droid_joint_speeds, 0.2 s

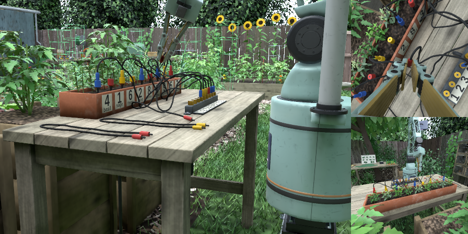R joints 6 6 145 93 -7 -29, 562 -93 213, 45 -16 -88, -85 -36 -37, 11. Torso joints 33. Camera 20 1204 228, 35 -92 -18, -93 -36 1

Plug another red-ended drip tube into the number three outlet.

[-0.42, 0.04, -0.01, 0.64, -0.85, 0.06, 1.00, 0.000]
